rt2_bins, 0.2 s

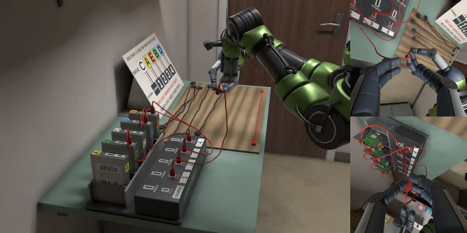R 495 -252 237, 25 71 -66, -84 -19 -51, 5, tips 0 -12 146, 12 8 146, -12 12 146. L 471 -218 299, 19 -32 -93, 32 -87 37, 32, tips 0 25 146, 12 -24 146, -12 -24 146. Base. Camera 318 923 690, 24 -87 -43, -97 -26 -2

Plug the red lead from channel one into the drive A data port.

0 128 128 128 128 128 128 255 128 128 128 128 128 128 128 128 128 128 128 128 128 127 128 191 128 128 128 128 128 128 128 128 128 128 128 128
